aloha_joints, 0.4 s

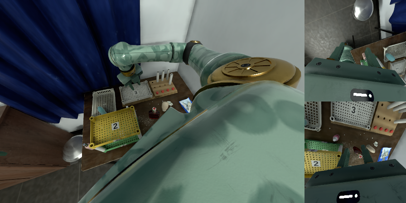R joints 62 50 -66 115 113 -133 111, 416 -273 277, 5 -19 -98, -8 -98 19, 36. L joints 61 50 -56 89 106 -113 -82, 512 328 278, 8 -4 -100, 48 -87 7, 63. Torso joints 428. Base. Head -47 57. Camera 86 -52 703, 37 -40 -84, -74 -68 0
[1.071, 0.868, -0.973, 1.557, 1.855, -1.981, -1.429, 0.58, 1.086, 0.879, -1.154, 2.004, 1.967, -2.319, 1.936, 0.33, 0.428, 0.000, 0.000, 0.000, -0.828, 0.990]

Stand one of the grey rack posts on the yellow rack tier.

[1.070, 0.868, -0.973, 1.555, 1.854, -1.980, -1.430, 0.58, 0.980, 1.006, -1.053, 1.789, 1.696, -2.126, 2.013, 0.33, 0.429, 0.000, 0.000, 0.000, -0.827, 0.990]
